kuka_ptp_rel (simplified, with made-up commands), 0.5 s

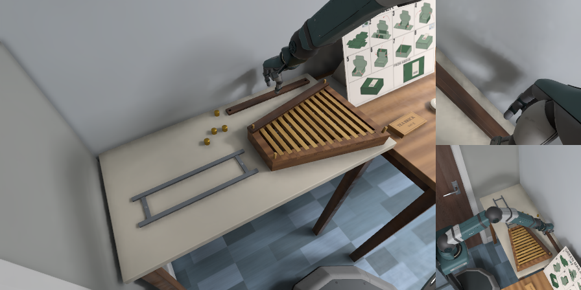R joints 9 61 76 5 -7, 747 -104 54, -1 -7 -100, 100 -7 0, 19, tips 15 23 124, 15 71 126, 7 44 74. Torso joints 686. Base. Camera 222 357 594, 58 -25 -78, -49 -87 -9

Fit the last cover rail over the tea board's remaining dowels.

PTP_REL {A1 0.00, A2 1.94, A3 1.62, A4 -8.73, A5 0.05}
GRIP(18.6)
